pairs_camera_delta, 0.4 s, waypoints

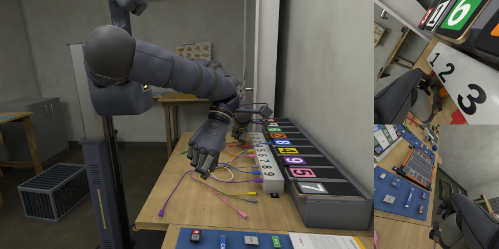R 52 126 585, -12 93 36, -47 26 -84, 6, tips 17 32 106, 18 62 108, 6 44 74, -10 40 66, -21 39 59. L 256 108 1146, -14 93 34, -33 28 -90, 0, tips 16 -38 107, 20 -50 108, 7 -44 66, -10 -42 58, -21 -41 53. Base. Camera 432, -5 -96 -28

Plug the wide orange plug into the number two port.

R: grip=+1 thumb thumb_x=+0 thumb_y=-1 thumb_z=+0 index index_x=+0 index_y=+0 index_z=+0 middle middle_x=+0 middle_y=+0 middle_z=-1 ring ring_x=+0 ring_y=+0 ring_z=+0 little little_x=+0 little_y=+0 little_z=+0 | L: position x=-10 y=-10 z=-2 rotation rx=-0.2 ry=-0.7 rz=-0.9 thumb thumb_x=+3 thumb_y=-14 thumb_z=-8 index index_x=+2 index_y=+12 index_z=-9 middle middle_x=+0 middle_y=-1 middle_z=-2 ring ring_x=+0 ring_y=-1 ring_z=-2 little little_x=+0 little_y=-1 little_z=-2 | base forward=+0 left=+0 turn_left=+0.0
